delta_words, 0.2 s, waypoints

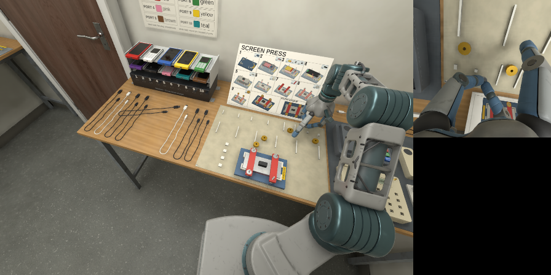R 472 641 557, 0 100 0, -61 0 79, 0, tips 0 -8 157, 101 0 154, 0 10 158, -101 0 154. Base. Camera 690, 0 80 60, 100 0 0

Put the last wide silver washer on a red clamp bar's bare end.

R left 56 up 38 near 68 cw 23t500506497i496500502m500490495r504500502 B500500500
